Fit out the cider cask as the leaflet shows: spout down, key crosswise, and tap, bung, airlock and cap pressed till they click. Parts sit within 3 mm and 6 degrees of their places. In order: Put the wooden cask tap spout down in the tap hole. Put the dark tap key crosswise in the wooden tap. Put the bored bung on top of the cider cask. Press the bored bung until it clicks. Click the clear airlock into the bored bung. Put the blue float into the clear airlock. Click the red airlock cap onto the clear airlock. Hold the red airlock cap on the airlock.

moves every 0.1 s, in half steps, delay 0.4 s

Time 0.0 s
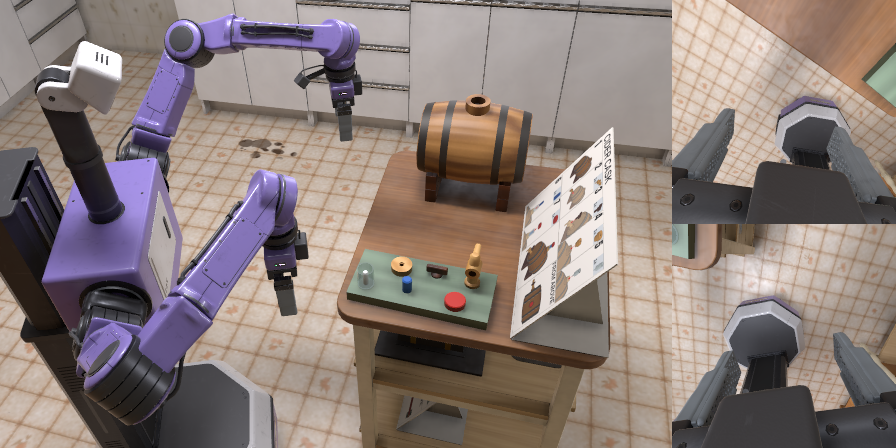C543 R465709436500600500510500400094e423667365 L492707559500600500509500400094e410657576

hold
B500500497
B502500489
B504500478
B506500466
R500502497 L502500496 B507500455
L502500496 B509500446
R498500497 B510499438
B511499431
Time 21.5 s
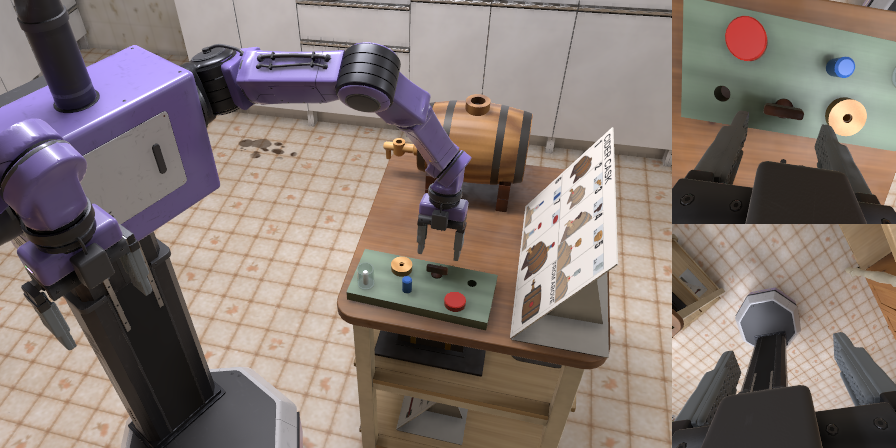C543 R423639369500600500432500427094e341596353 L541751492493598481406500534068e506628474

hold
hold
hold
L500500500500500500460
L500502500500500500460
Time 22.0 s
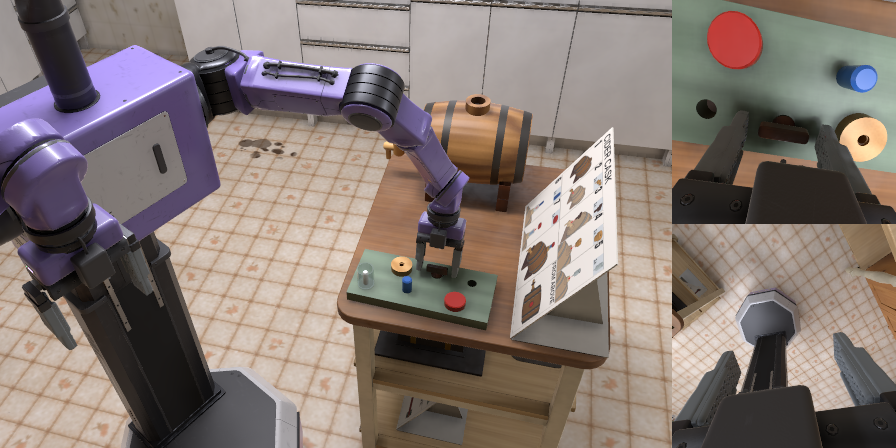C543 R423639369500600500432500427094e341596353 L540760490493598481406500533068e507636474

L500502500500500500460
L500502500500500500490
L500502500498500501490
L500502500498500501490
hold
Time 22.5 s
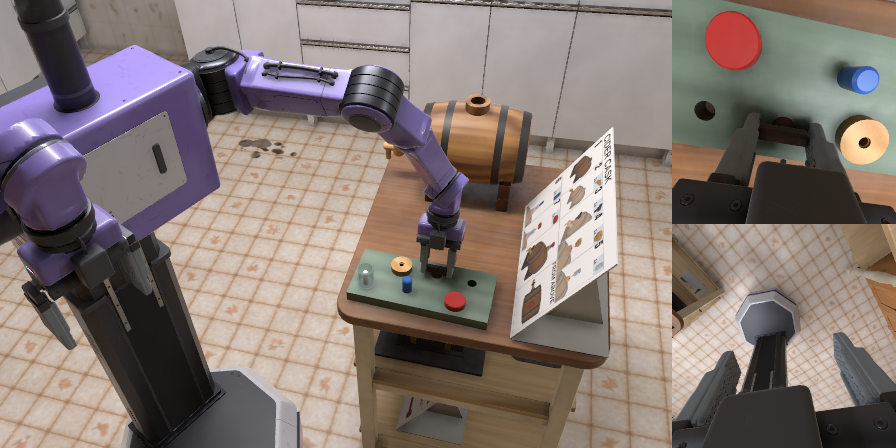C543 R423638369500600500432500427094e341596353 L540760490493598481406500533047e507636474

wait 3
L500482500
L500458500
L500434503e491438494
L491422509500498500500e489428498
L479414530503488500500e485420503
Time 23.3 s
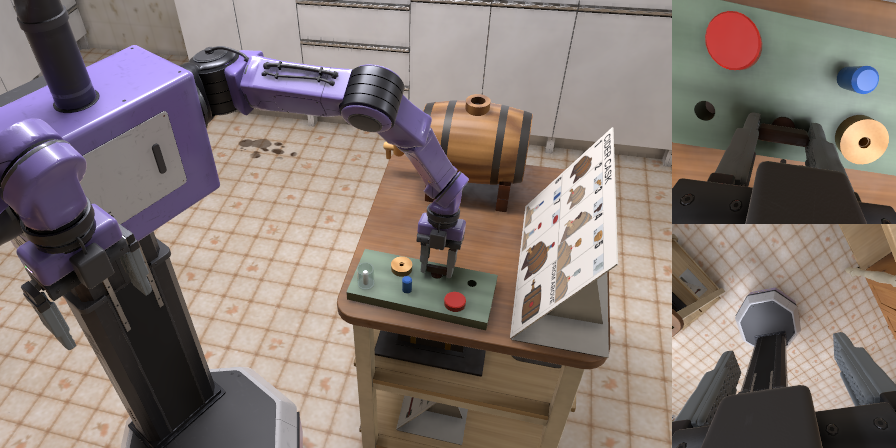C543 R423639369500600500432500427094e341596353 L540760490493598480406500533047e507636474

L466412552504474502500
L452422577506458501500
L443440592507446503500
L438458602507440503500
L437470607506436501500
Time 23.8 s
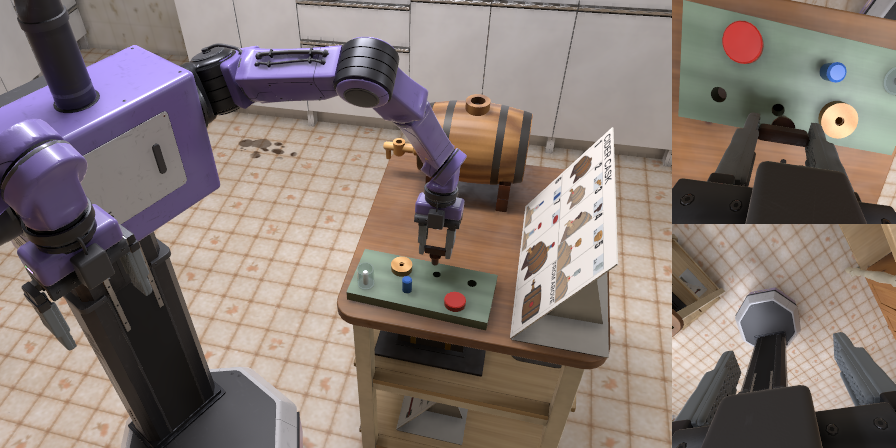C543 R423639369500600500432500427094e341596353 L537743494495598481404500527047e504620474

L443476612506436501500
L451478617504436499500e511488556
L464478622503438500500e514496561
L477478625502436499500
L492478626502436499500
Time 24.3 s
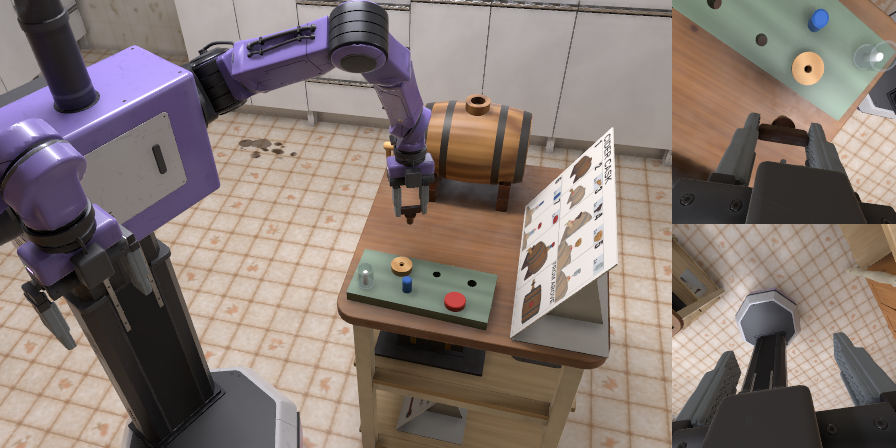C543 R423639369500600500432500427094e341596353 L525733516502599484402499482047e503610481

L505478627500436497500
L519478626499438496500
L528480625499438496500
L532484627498436494500e512536568
L529490627498438494500e508538573
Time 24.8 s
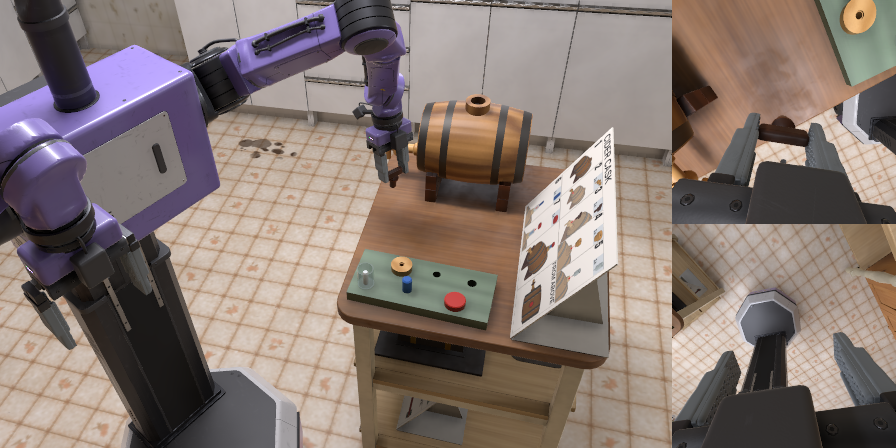C543 R423638369500600500432500427094e341596353 L520728544509599488422500438047e506612494

L524500626498446494500
L517508623496456495500
L510514603498472497500
L503516579
L499514550500496497500
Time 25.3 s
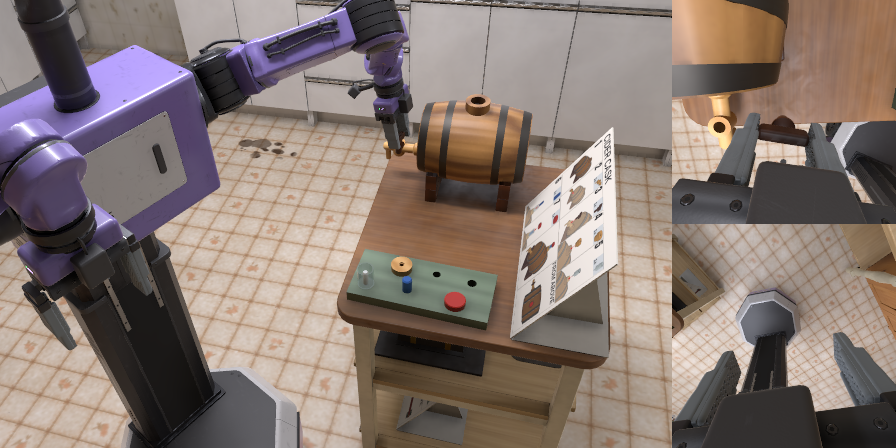C543 R423639369500600500432500427094e341596353 L527725572517598492459500409047e509620509

L498510528
hold
L500502503
hold
hold
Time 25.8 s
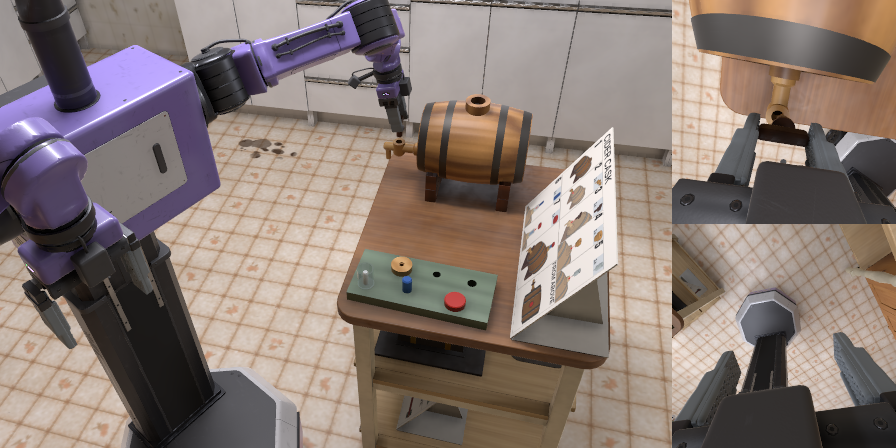C543 R423638369500600500432500427094e341596353 L527728589520598493471499404047e508628523

hold
L500504500502498499500
L502510499
L500516497
L502520499
L498522501
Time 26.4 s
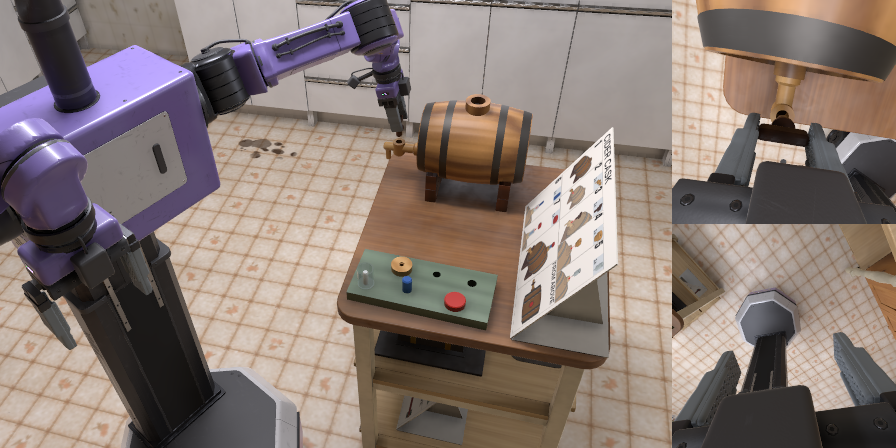C543 R423638369500600500432500427094e341596353 L527729589520598494471500404047e508628523

L498522501
L498520501
L500518500
L500520500
L500520500503500500500
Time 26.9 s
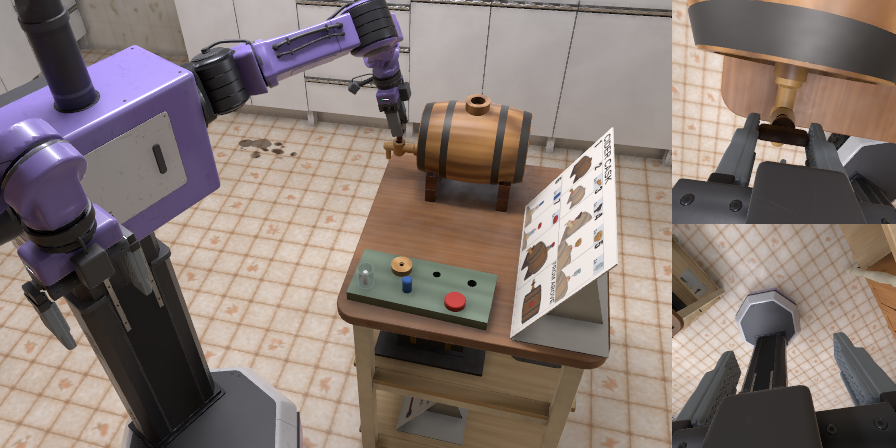C543 R423638369500600500432500427094e341596353 L527733589520598494472500404047e507630525

L500520500
L500520500
hold
hold
hold
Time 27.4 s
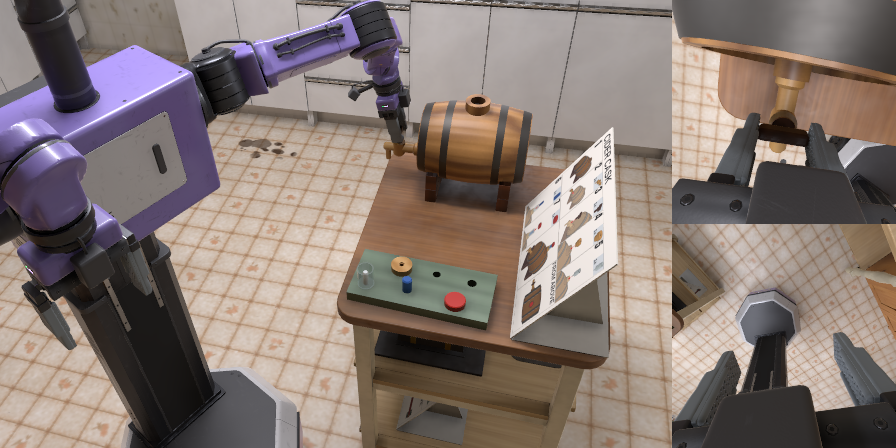C543 R423638369500600500432500427094e341596353 L528737589520598495472501404047e507632526

L500500500500500500514
hold
hold
hold
hold
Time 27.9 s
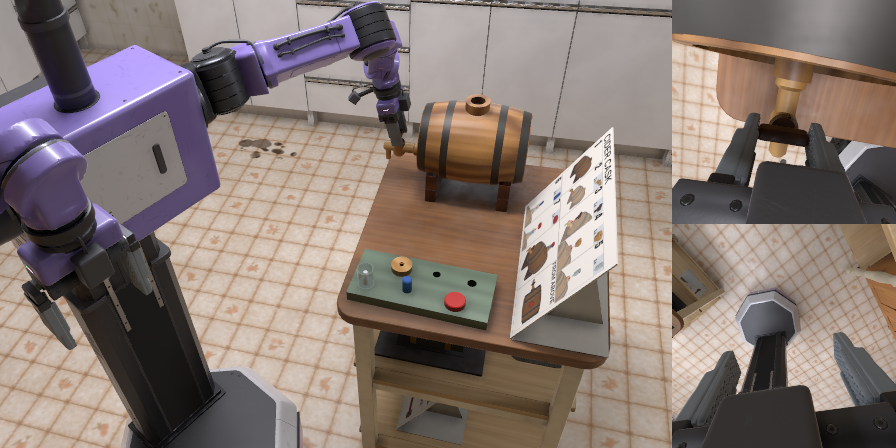C543 R423639369500600500432500427094e341596353 L528739589520598495472501404052e507633527

hold
L499496498
L496478501e500486497
L490458497
L489444474500502500500
L486444443501504502500
L489460409502508503500
L489478389502512506507
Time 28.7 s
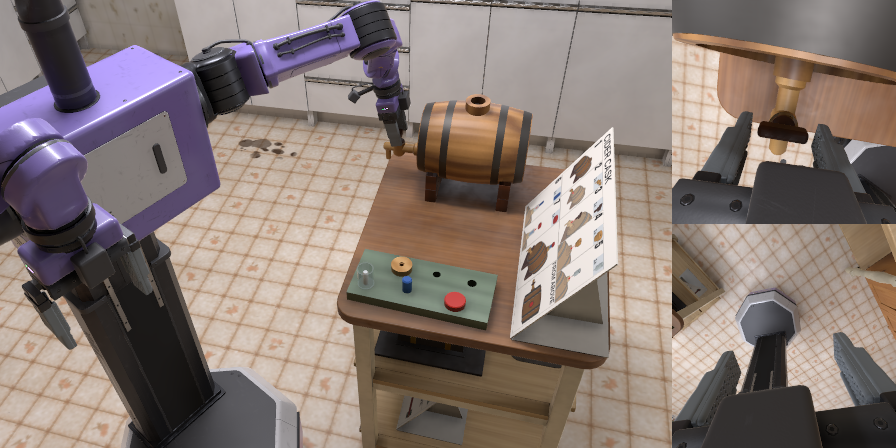C543 R423638369500600500432500427094e341596353 L527736589520598495472501404061e507631526

L491496378503514508500
L492504375504516509500e498466405
L493510374504518509500
L494512376504518509500
L494514376504516509500
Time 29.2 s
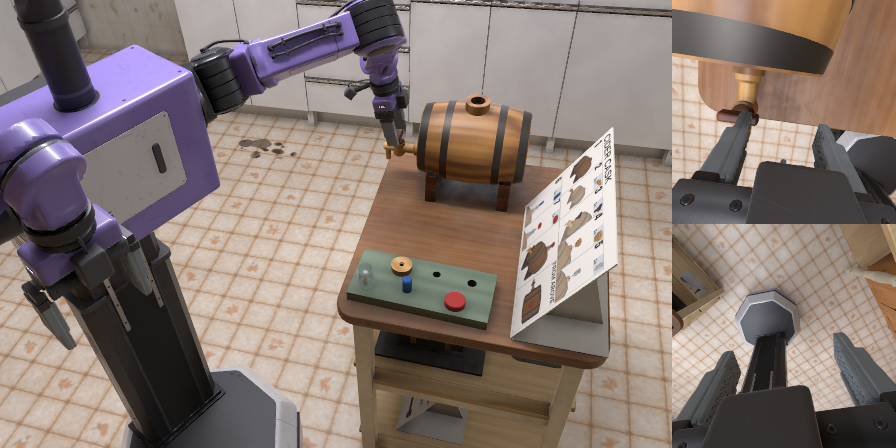C543 R423639369500600500432500427094e341596353 L524728570518598496466503406068e510621508

L494516376503516510500
L494518376503516510500
L494520376501518509500
L496522377503518508500
L494524379501518509500
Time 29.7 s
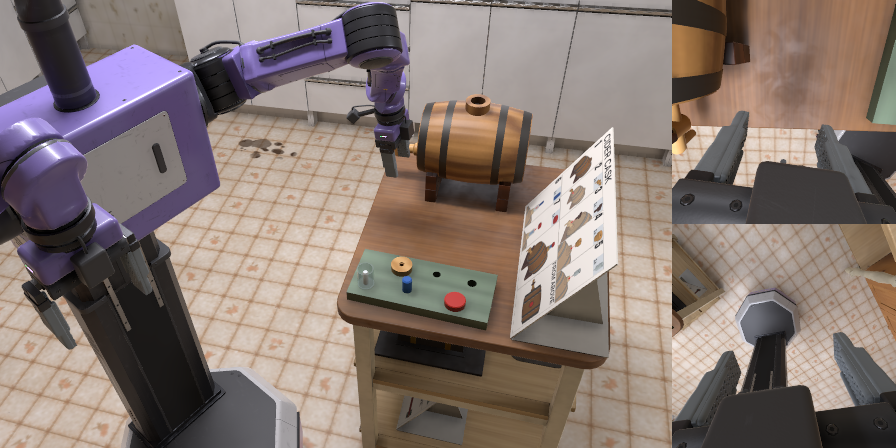C543 R423638369500600500432500427094e341596353 L523731543511599498454504411068e507616486

L495528380501516509500
L495534383501516509500e463512431
L497546389503514508500
L496554399502510506500
L497558428
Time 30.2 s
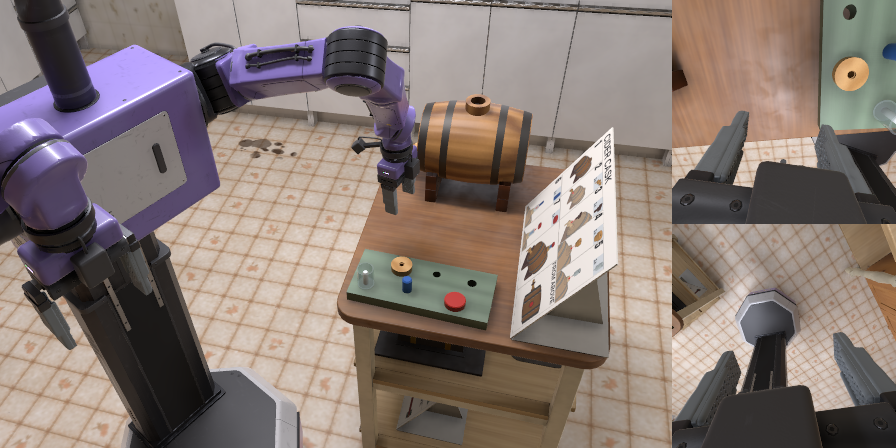C543 R423638369500600500432500427094e341596353 L522736516504600499442502418068e499617466

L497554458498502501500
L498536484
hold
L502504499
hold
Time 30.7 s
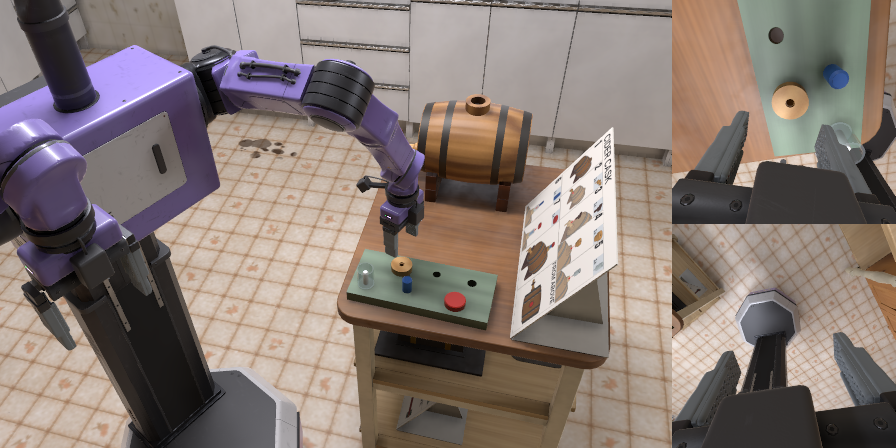C543 R423639369500600500432500427094e341596353 L521747496500600501437501423068e494624455

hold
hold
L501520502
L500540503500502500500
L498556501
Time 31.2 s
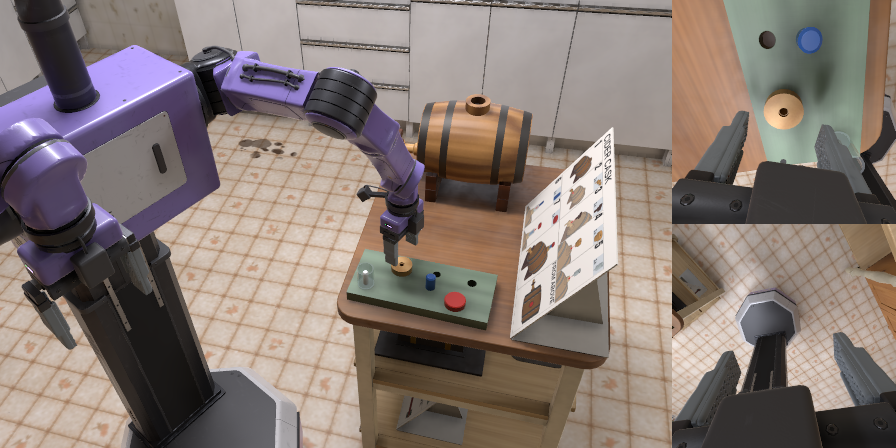C543 R423639369500600500432500427094e341596353 L521749495500600500437500423068e494626455

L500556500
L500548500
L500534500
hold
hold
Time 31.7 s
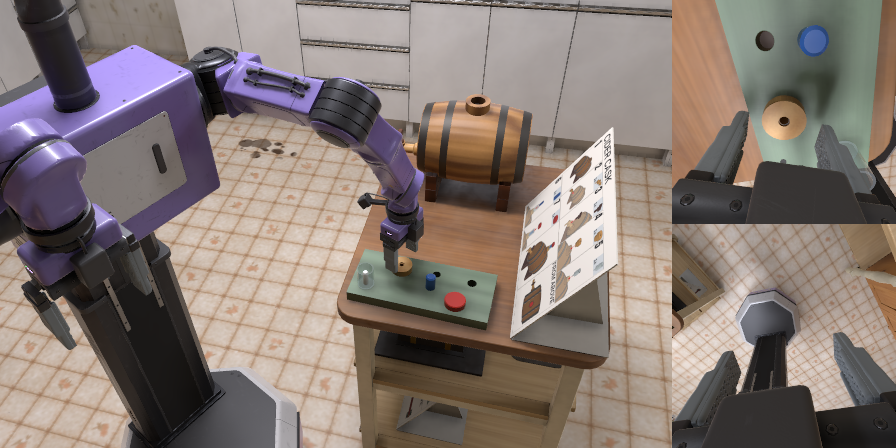C543 R423638369500600500432500427094e341596353 L521758496500600500436500423068e496633456

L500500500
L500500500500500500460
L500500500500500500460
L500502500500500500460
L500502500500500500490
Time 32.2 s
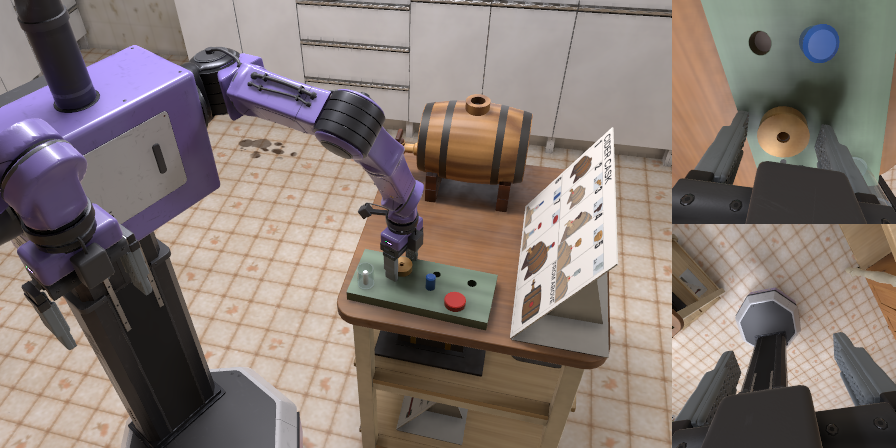C543 R423638369500600500432500427094e341596353 L521762496500600500436500423068e497636457

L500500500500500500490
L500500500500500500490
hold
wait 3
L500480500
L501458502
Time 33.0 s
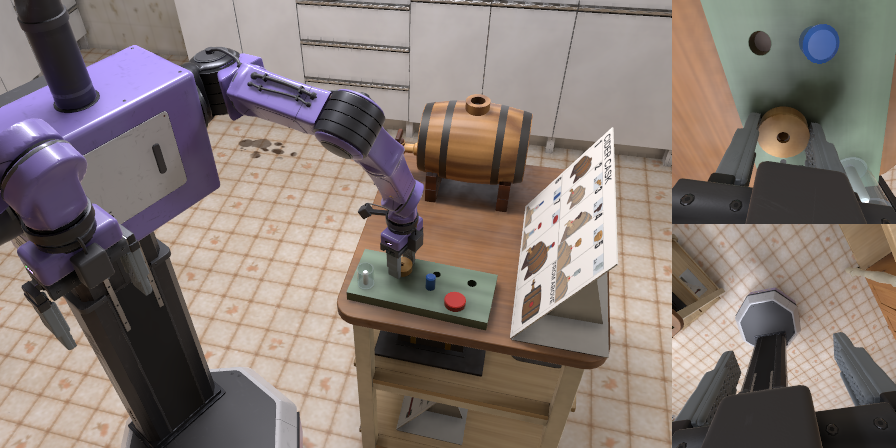C543 R423639369500600500432500427094e341596353 L521762496500600500436500423047e497636457

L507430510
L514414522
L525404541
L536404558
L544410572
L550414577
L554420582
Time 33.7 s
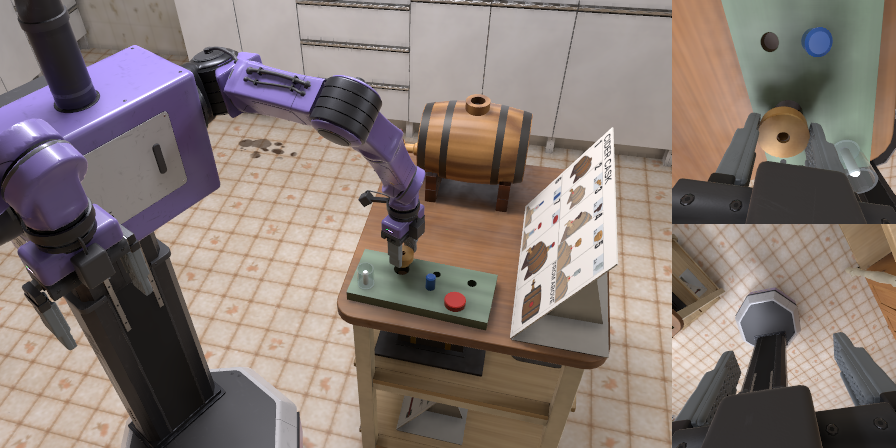C543 R423639369500600500432500427094e341596353 L523750498500600500436501423047e496625457

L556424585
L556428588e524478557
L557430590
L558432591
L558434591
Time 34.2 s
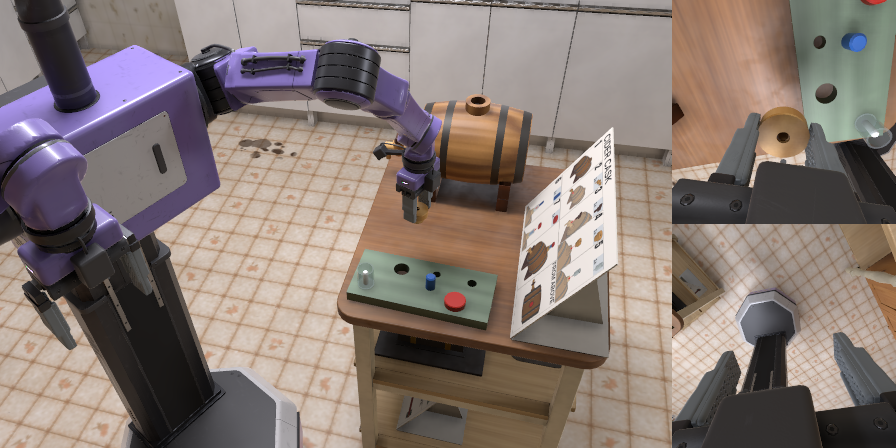C543 R423639369500600500432500427094e341596353 L533730514500600500436500423047e499616465

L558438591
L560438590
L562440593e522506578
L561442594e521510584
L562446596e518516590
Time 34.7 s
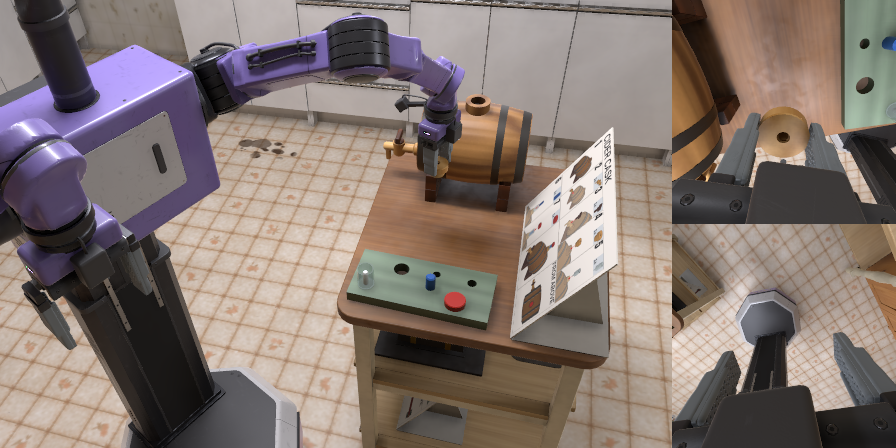C543 R423638369500600500432500427094e341596353 L546714533500600500436500423047e504614479

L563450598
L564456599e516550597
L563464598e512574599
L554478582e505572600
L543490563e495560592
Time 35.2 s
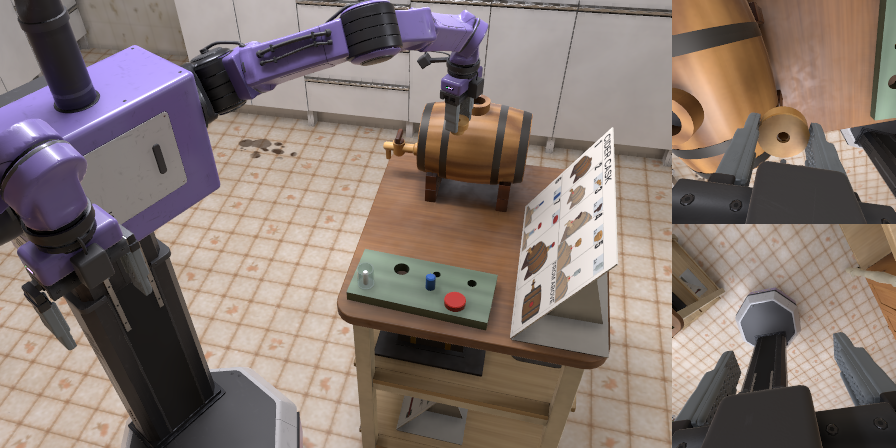C543 R423639369500600500432500427094e341596353 L560702554499600500436500423047e509617498

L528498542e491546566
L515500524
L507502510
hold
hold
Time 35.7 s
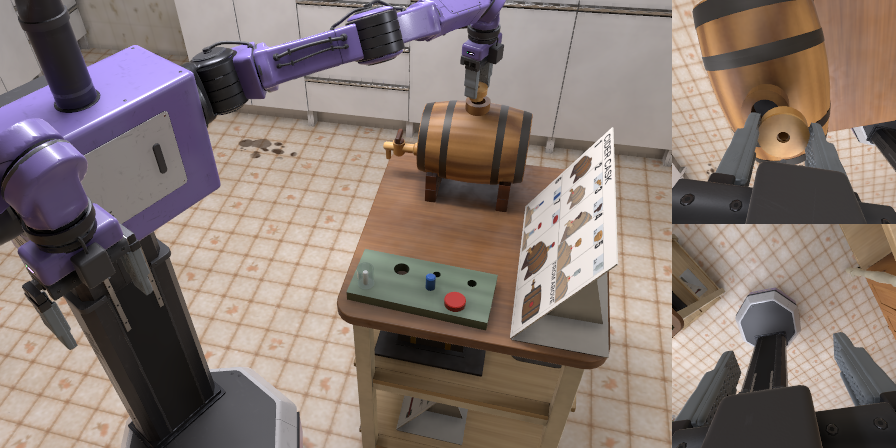C543 R423638369500600500432500427094e341596353 L572696573499600500436500423047e509631519

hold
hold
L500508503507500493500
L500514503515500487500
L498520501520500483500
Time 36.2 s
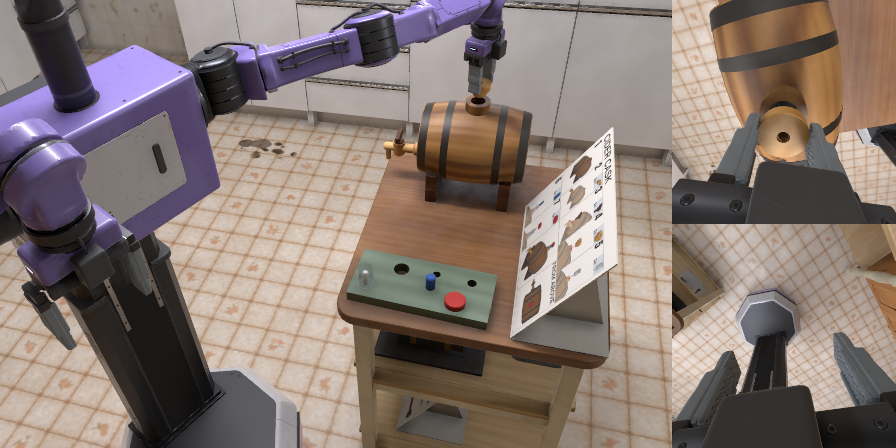C543 R423639369500600500432500427094e341596353 L573696575500600500436500423047e509633521

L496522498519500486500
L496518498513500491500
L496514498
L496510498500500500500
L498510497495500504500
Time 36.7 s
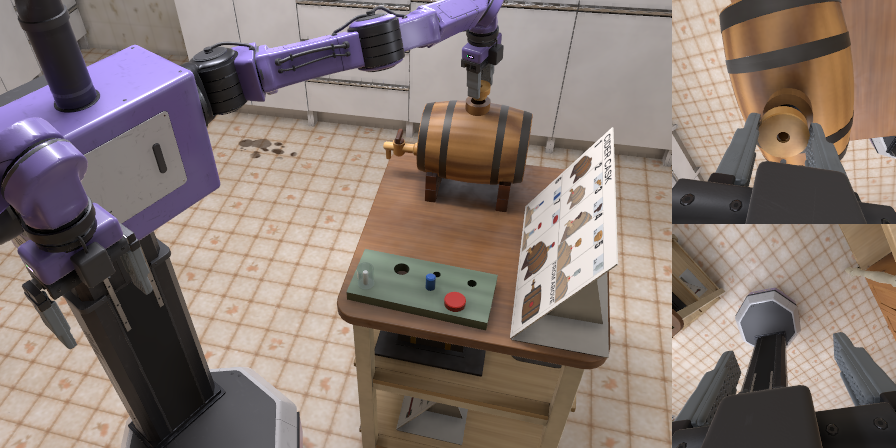C543 R423639369500600500432500427094e341596353 L573699575509599510437513424047e511631510

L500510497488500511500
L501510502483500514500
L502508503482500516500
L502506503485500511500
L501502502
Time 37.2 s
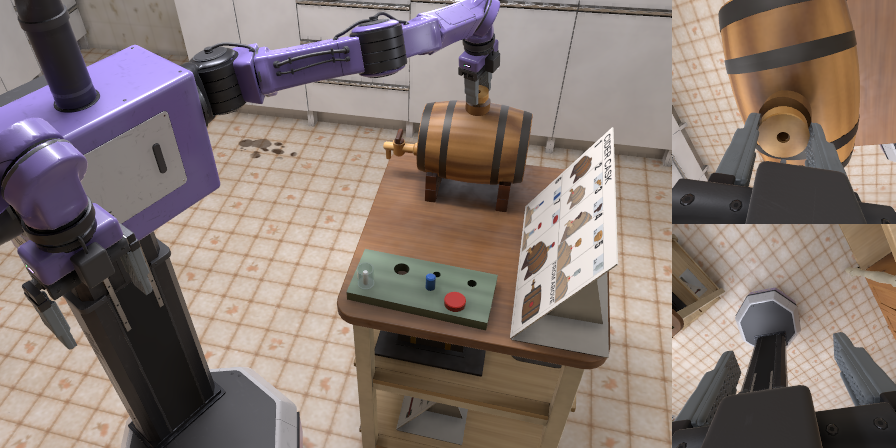C543 R423638369500600500432500427094e341596353 L573702575508599510436513424047e511632509

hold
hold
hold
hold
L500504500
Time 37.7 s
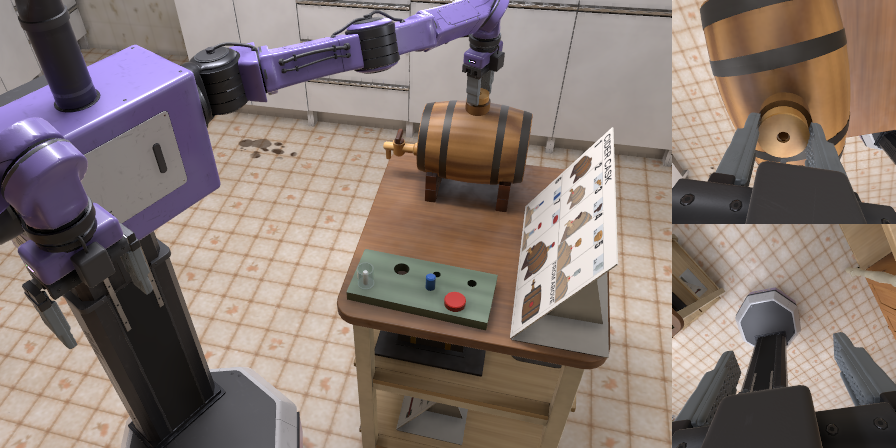C543 R423638369500600500432500427094e341596353 L573703575500600501436501423047e509637521

L500506500500500500511
hold
L500500500
L500484500
L500468500
L500468500
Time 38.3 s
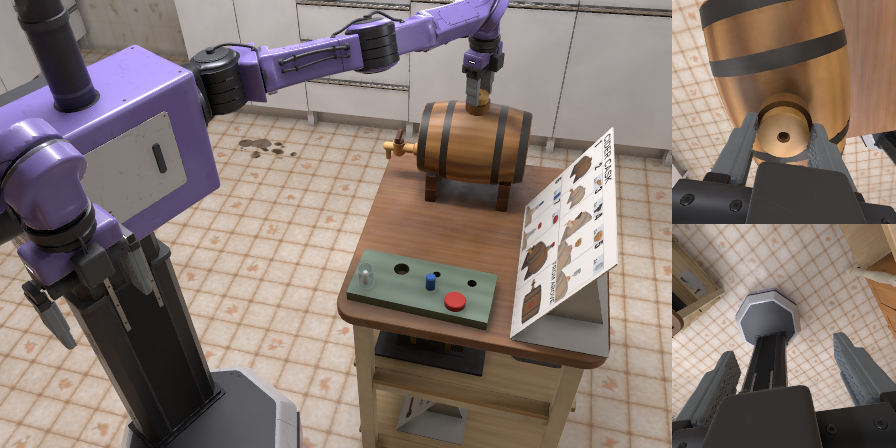C543 R423638369500600500432500427094e341596353 L573704575500600501436501423058e509637521

hold
hold
hold
L500500500498500501463
hold
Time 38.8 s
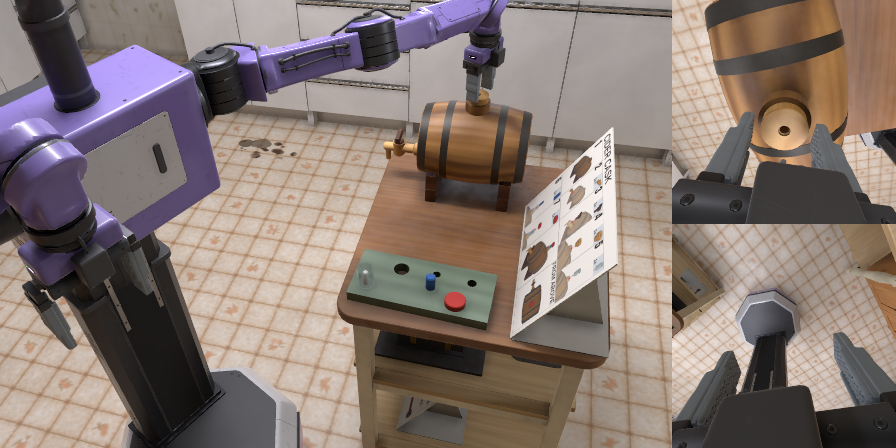C543 R423638369500600500432500427094e341596353 L573700575500600501436501423058e509635521

L498498501500500500500
hold
L500500500
L500506500
L500512500
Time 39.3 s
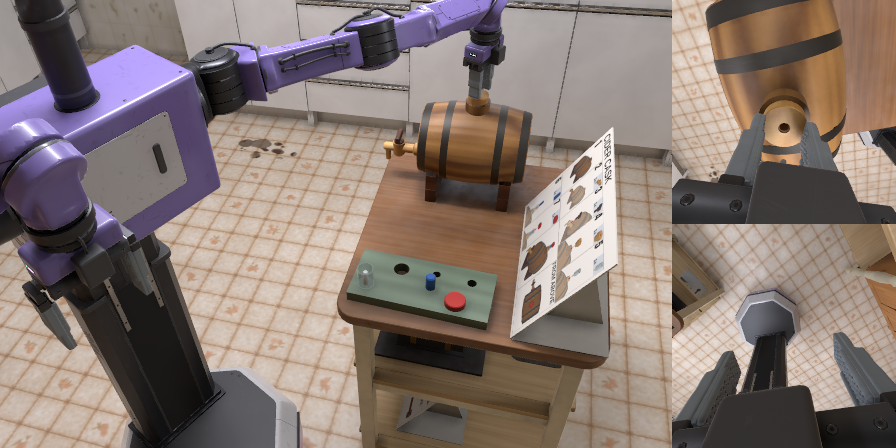C543 R423638369500600500432500427094e341596353 L573699575500600500436500423021e509635522

L500518500
L500520500
L499522498
L500528500
L500530500
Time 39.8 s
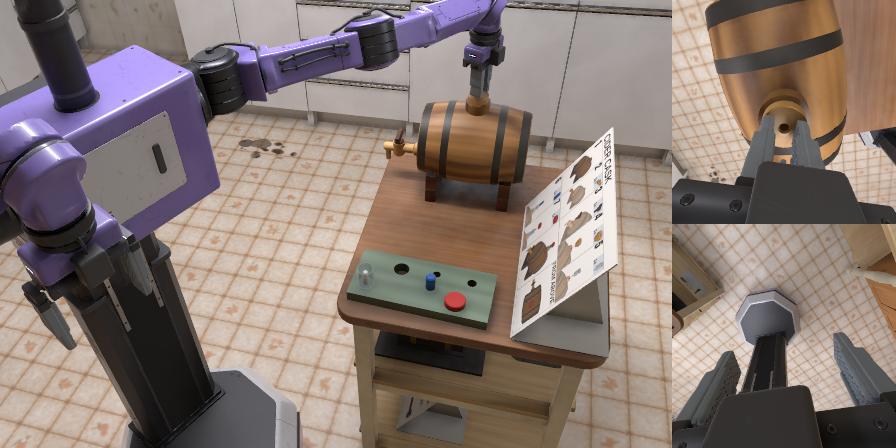C543 R423639369500600500432500427094e341596353 L573701575500600501436501423021e509636522

hold
hold
hold
L501510502
L500492500
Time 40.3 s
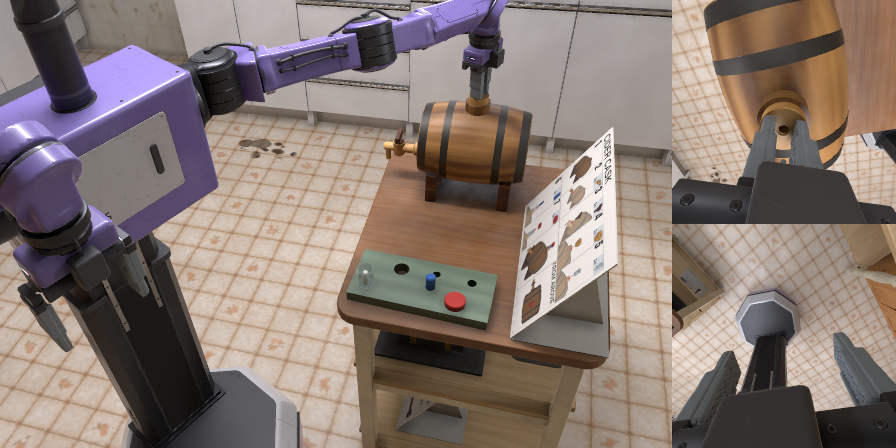C543 R422639368501600500432500427094e341596353 L573701575501600501436502424018e509637522

L496470498
L490454490
L469462463500504500500e511448430
L449486436500508500500
L434512415500516500500
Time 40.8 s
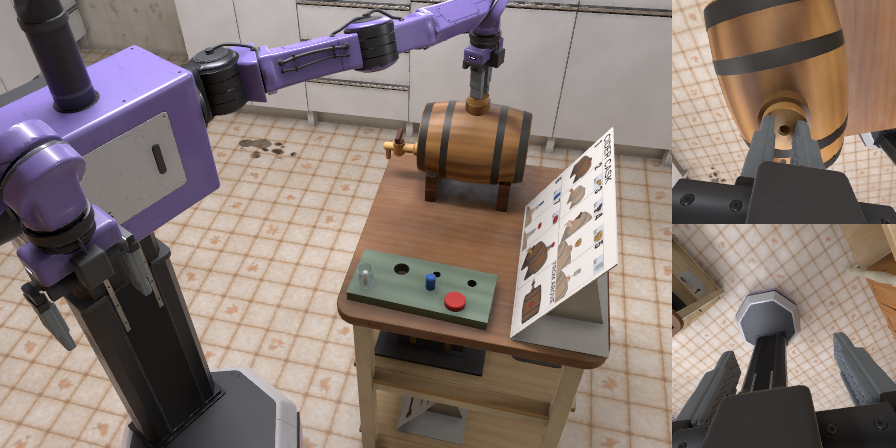C543 R423639369500600500432500427094e341596353 L573700575500600500436500423021e509635521

L426528408501524502538
L424536404500532503500
L422540406500534503500
L422540406500536503500e472464407
L421542407500536503500
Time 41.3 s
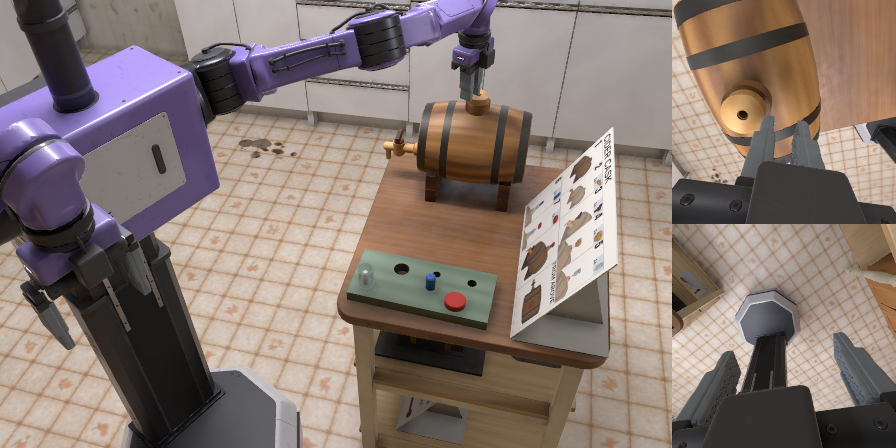C543 R423638369500600500432500427094e341596353 L563698562502600500430501429021e510624499

L424544404500536503500
L424546404500534503500
L425546406500534503500
L423544407500534503500
L423544407498536501500
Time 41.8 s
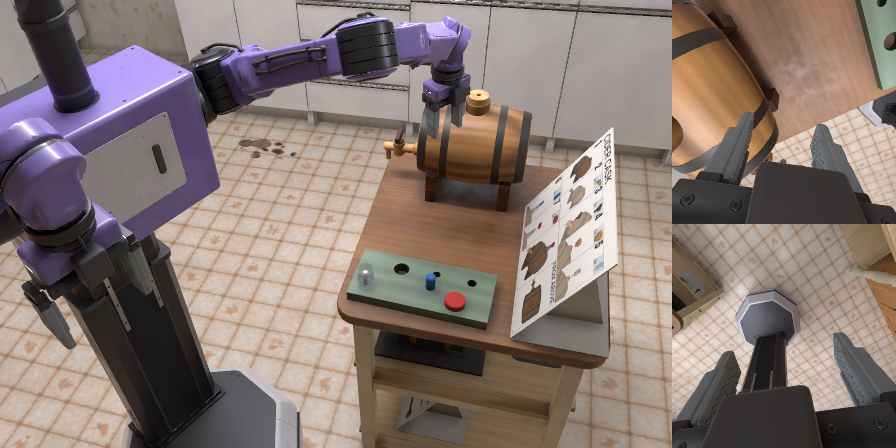C543 R423638369500600500432500427094e341596353 L546706542501600500413501450059e504616477

L423546407500536500500e455480444
L425548409500536500500
L426550410501536502500
L427550412500534503500
L429554411500534503500
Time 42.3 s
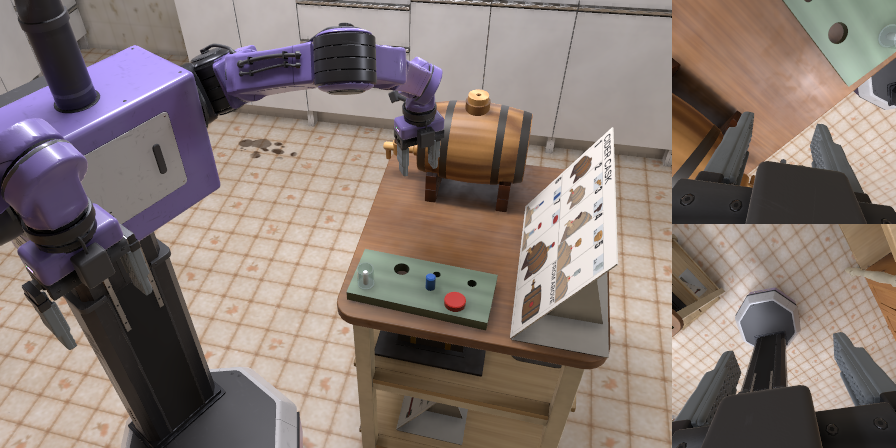C543 R423638369500600500432500427094e341596353 L529717521501600500403501475059e495612462

L429556411498534501500
L428560414498532501500e469502471
L433566420498528501500e486500488
L439572426498520501500e500508497
L456570446500512500500e506526491
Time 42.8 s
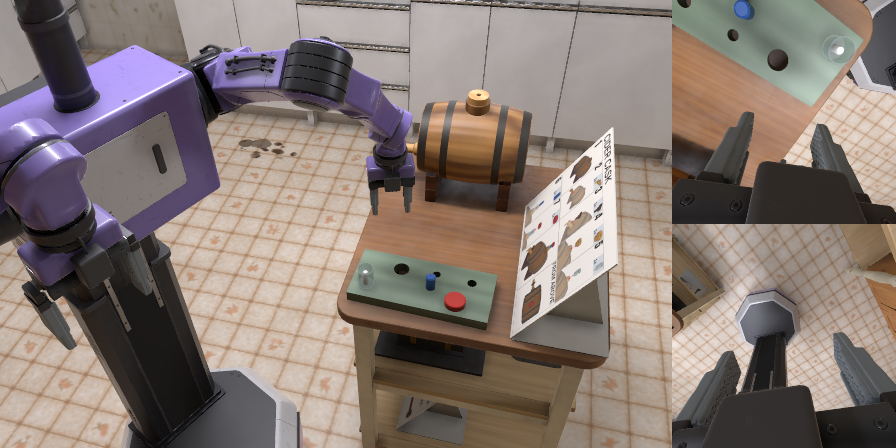C543 R423638369500600500432500427094e341596353 L513728501500600501400500502059e485612451

L471562467
L487542485
hold
hold
L500500500
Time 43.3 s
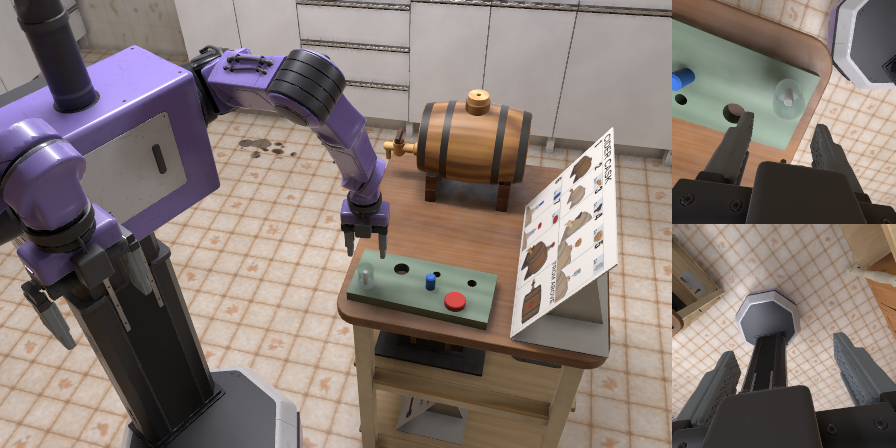C543 R423638369500600500432500427094e341596353 L501743487500600501401500517059e483616448

hold
hold
L502516499
L503536500
L502552499
L500556500
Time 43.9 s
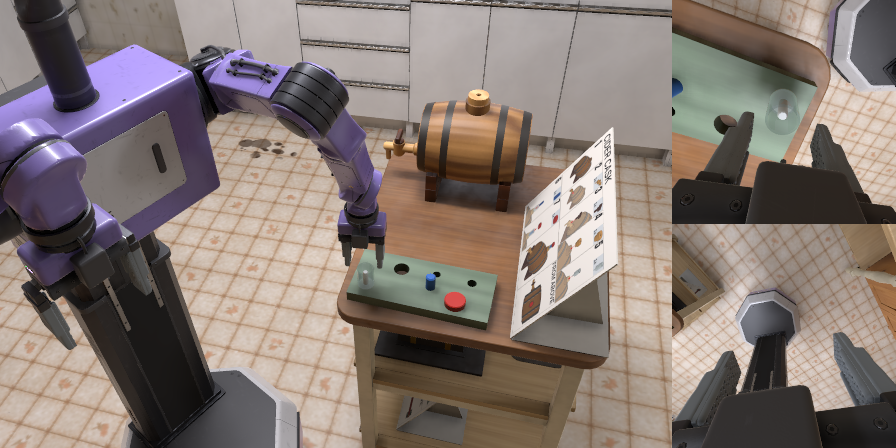C543 R423638369500600500432500427094e341596353 L500746486500600500401500517059e484619447

L500546500
L500534500
L500518500
hold
hold
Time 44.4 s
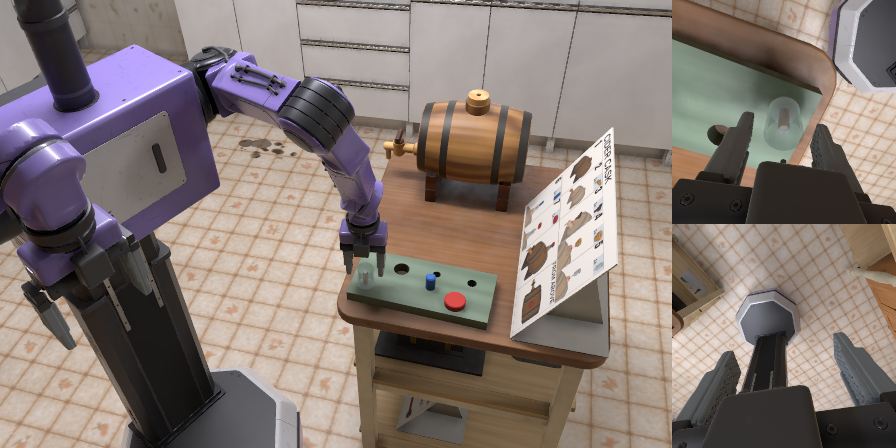C543 R423638369500600500432500427094e341596353 L500755486500600500401500517059e486628446

L500500500498502501460
L500500500498502501460
L500502500500500500460
L500502500500500500490
L500500500500500500490
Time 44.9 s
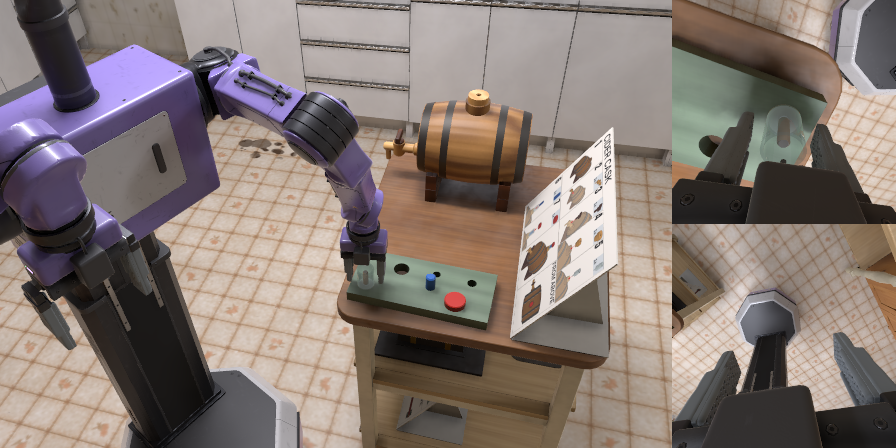C543 R423638369500600500432500427094e341596353 L500758486500600500401500517058e487631446

L500500500500500500490
hold
hold
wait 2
L500480500
L501458502
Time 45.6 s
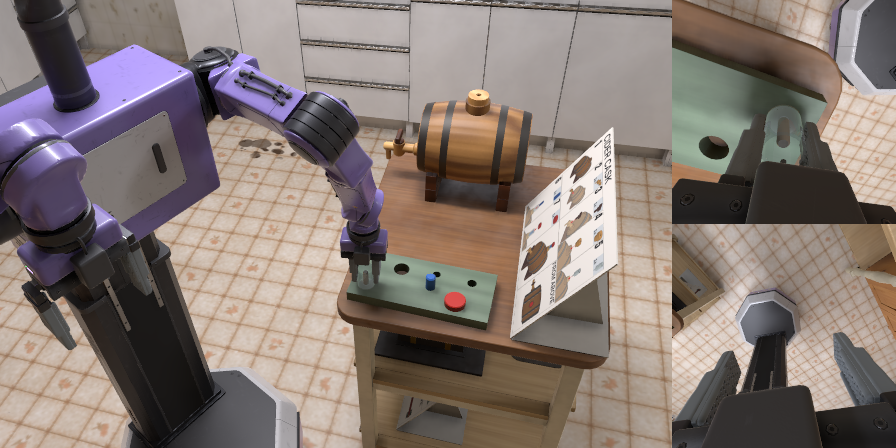C543 R423639369500600500432500427094e341596353 L500758486500600500401500517037e487631446

L505432506
L511420515
L526410533
L541408550
L552412566e512432548
L559418576e513448545
L563422580500500500500e514462544
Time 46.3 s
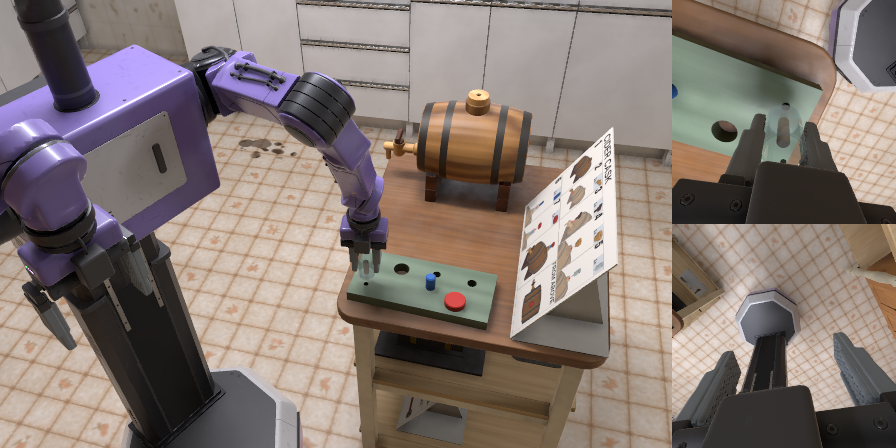C543 R423639369500600500432500427094e341596353 L502746487500600500401500517037e485617449

L567426583
L568430584
L568434584
L569436586
L570438587
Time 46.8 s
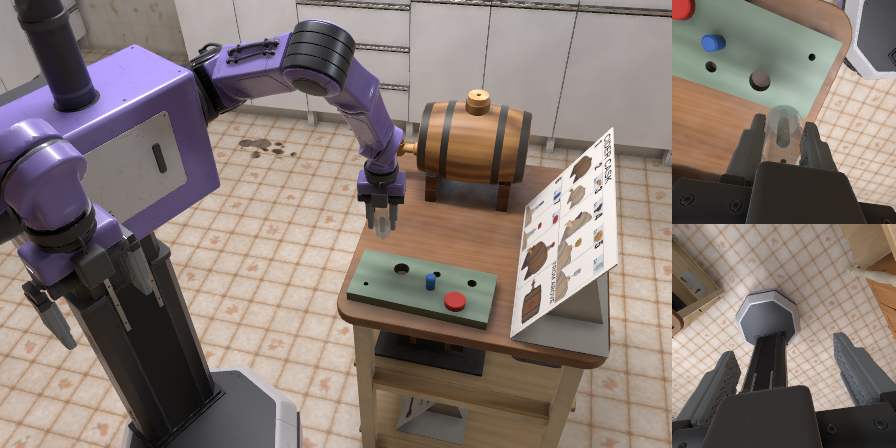C543 R423639369500600500432500427094e341596353 L514727502500600499401500517037e489605460

L571440589
L570440590
L570442590
L571442589e531504567
L571446589e529508571
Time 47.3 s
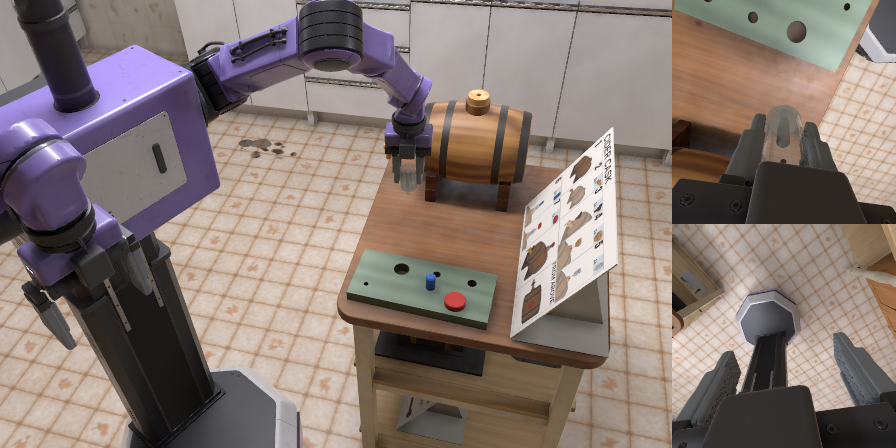C543 R423639369500600500432500427094e341596353 L529713521500600499401500517037e494603470

L571446589e529512575
L573448591e529520578
L573448591e530532577
L574452592e535556573
L575456594e534572579
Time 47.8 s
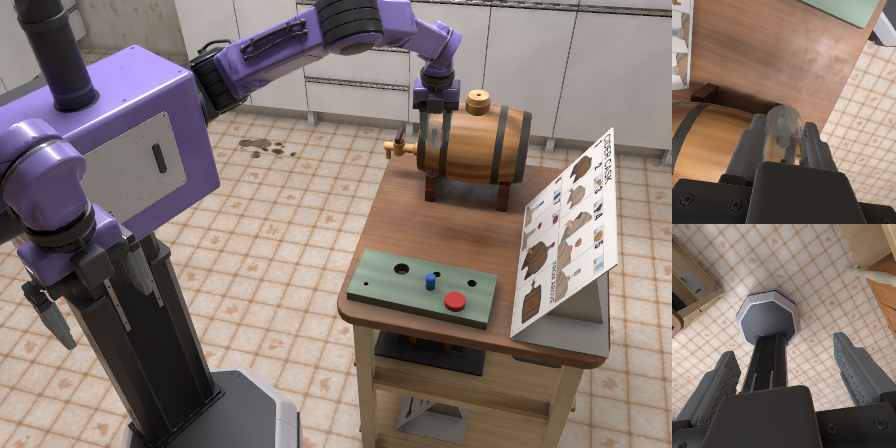C543 R423639369500600500432500427094e341596353 L545700541500600500401500517037e501605484

L577464593e529584592
L575472591e517588613
L563484578e503580614
L548496559e491568605
L526502533
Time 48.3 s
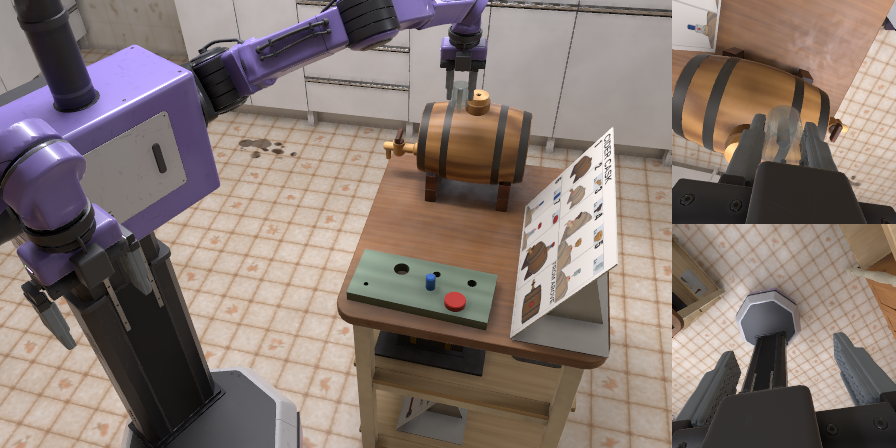C543 R423639369500600500432500427094e341596353 L562689561499600500401499517037e509617503

hold
hold
hold
hold
L500506500
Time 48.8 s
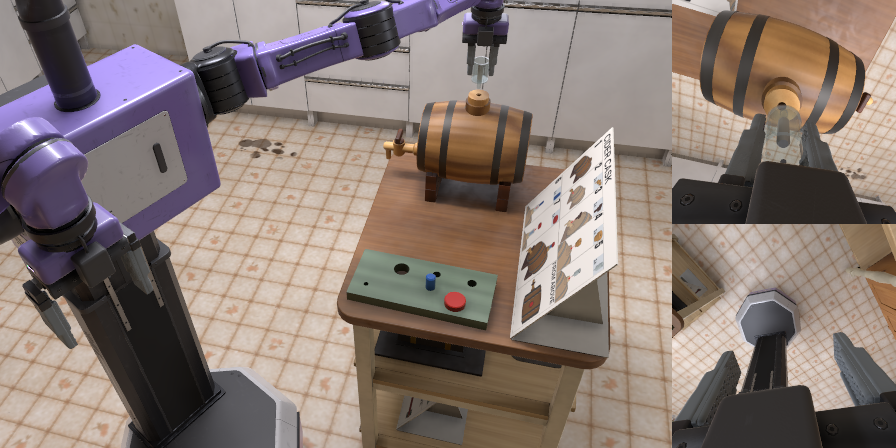C543 R423638369500600500432500427094e341596353 L573686576499600500401499517037e508630522

L498510501
L497516500
L499520498
L500522497
L500520500
